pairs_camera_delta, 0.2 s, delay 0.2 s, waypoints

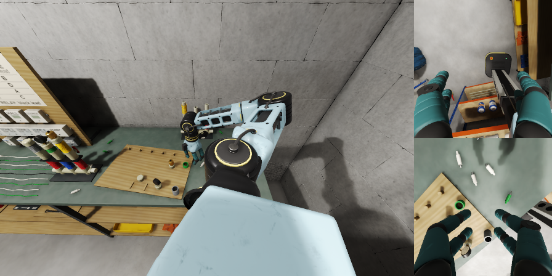R -66 98 703, 1 73 68, 66 51 -55, 39, tips 18 -28 131, 19 28 131, -19 28 131, -19 -28 131. L -301 381 -14, 0 73 68, 27 -65 71, 112, tips 19 66 131, 19 -66 131, -19 -66 131, -19 66 131. Base. Head -74 43. Camera 716, 0 -73 -68

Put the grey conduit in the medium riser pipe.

R: position x=-73 y=+93 z=-29 rotation rx=-0.2 ry=+0.9 rz=+1.1 grip=-1 index index_x=+0 index_y=+0 index_z=+0 middle middle_x=+0 middle_y=+0 middle_z=+0 ring ring_x=+0 ring_y=+0 ring_z=+0 | L: position x=+0 y=-1 z=+0 rotation rx=+0.1 ry=+0.0 rz=+0.0 | base forward=-1 left=+0 turn_left=+0.0 | head pan=+0.2 tilt=+0.0
